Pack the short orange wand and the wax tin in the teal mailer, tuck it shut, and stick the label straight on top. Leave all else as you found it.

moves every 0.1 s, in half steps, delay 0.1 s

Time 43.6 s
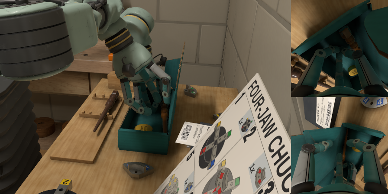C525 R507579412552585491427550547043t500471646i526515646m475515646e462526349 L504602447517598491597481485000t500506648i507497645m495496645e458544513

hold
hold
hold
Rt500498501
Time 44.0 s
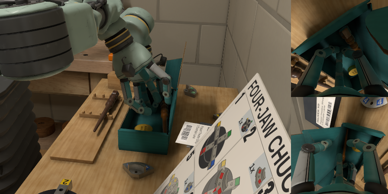C525 R507579412552585491427550547044t500469647i526515646m475515646e462526349 L504602447517598491597481485000t500506648i507497645m495496645e458544513

R494500500 Lt500481488i481510487m519512486
R477498499499496504500 Lt500473481i472515476m528517475
R456498498499492510500 Lt500471480i470516474m530518473
R435496498497490516500t500499500 Lt500472480
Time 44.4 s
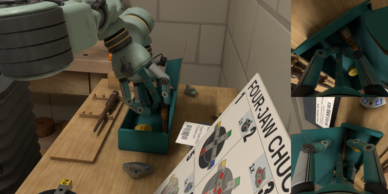C525 R506579412552585491427550546045t500468648i526515646m475515646e462526349 L504602447517598491597481485000t500506647i506497645m496496645e458544513

R436482504495488515500t500507499i496498500m504498500
R452458512492484512500t500508499
R479428518489480509500i496498500
R504404527488476504500t500505499i496498500m504498500
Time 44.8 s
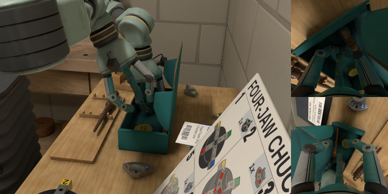C525 R496577412546588492420545540038t500473647i524514646m477514646e461522348 L504602447518598491597481485000t500505647i506497645m496496645e458544513

R522388530487474502500t500502500i499499500m500499500
R532382532487474500500t500506498i493496498m506496498
R544392527487478500500t500501500i498499500m502499500
R562412516490482499500t500504498i495497498m505497498
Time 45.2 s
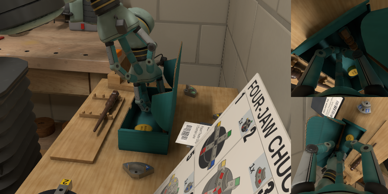C525 R498559417545589492414546524030t500478646i520512646m480512646e459509353 L504602447518598491597481485000t500505647i506497645m496496645e458544513

R578440505494488498500t500498501i501500501m499500501
R586468495
R575496491t500498501
R547524492m499501501
